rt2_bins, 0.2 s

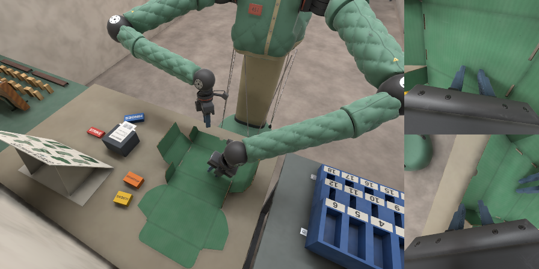R 626 -82 110, 17 12 -98, 76 62 20, 30. L 804 30 21, 0 -40 -92, 0 92 -40, 29. Base. Camera 1186 187 781, -56 -30 -77, -43 90 -3

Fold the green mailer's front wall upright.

0 123 135 125 131 122 101 185 128 128 128 128 128 128 185 128 128 128
